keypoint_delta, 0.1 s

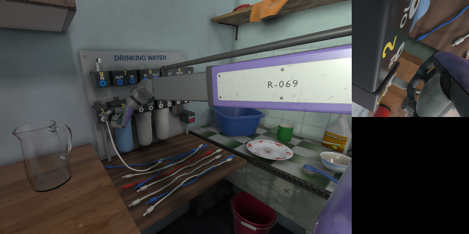R -311 218 646, -95 7 -30, 6 100 7, 0, tips 17 41 103, 19 55 103, 7 32 70, -8 29 64, -17 31 56. Base. Camera 462, -1 31 95, 100 3 0

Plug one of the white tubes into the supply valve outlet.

R499500502501501499501501499t504522483i506479480m500500500r500501499l501500501 B500500500
